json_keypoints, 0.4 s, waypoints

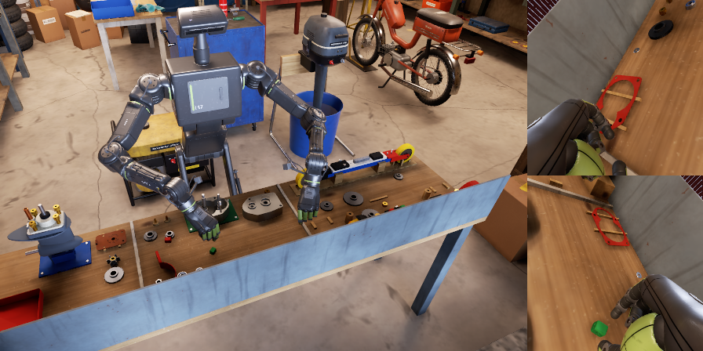R 564 -137 72, 0 0 -100, 73 68 0, 17, tips 15 24 124, 15 69 125, 6 44 74, -10 40 66, -21 39 59. L 602 216 80, 0 -1 -100, -83 55 -1, 16, tips 17 -25 107, 17 -70 109, 6 -43 75, -10 -40 66, -21 -38 59. Base. Camera 1459 -266 1089, -72 27 -64, 34 94 1
{"right": {"points": [563.6, -136.9, 192.0, 550.0, -149.5, 72.0, 577.2, -124.0, 72.0], "thumb": [15.1, 24.2, 124.3], "index": [15.1, 69.4, 125.4], "middle": [6.3, 43.5, 74.3], "ring": [-9.6, 39.9, 66.2], "little": [-21.4, 39.0, 59.5]}, "left": {"points": [601.1, 217.1, 199.9, 586.5, 226.3, 79.8, 616.6, 206.2, 80.1], "thumb": [17.2, -25.2, 107.1], "index": [16.9, -69.6, 109.2], "middle": [6.4, -43.4, 74.6], "ring": [-9.8, -40.4, 65.7], "little": [-21.4, -38.5, 59.1]}, "base": [0.0, 0.0, 0.000]}

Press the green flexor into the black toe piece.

{"right": {"points": [563.5, -136.7, 192.2, 549.7, -149.3, 72.2, 577.2, -123.7, 72.2], "thumb": [15.3, 23.9, 124.6], "index": [15.1, 69.9, 125.4], "middle": [6.2, 43.5, 74.6], "ring": [-10.1, 39.9, 66.1], "little": [-21.2, 39.3, 59.2]}, "left": {"points": [601.0, 217.1, 199.9, 553.2, 248.4, 79.5, 649.8, 184.1, 80.3], "thumb": [15.8, 11.2, 123.3], "index": [23.1, -105.0, 124.2], "middle": [6.6, -103.3, 125.7], "ring": [-9.9, -40.9, 64.9], "little": [-20.8, -38.8, 58.7]}}
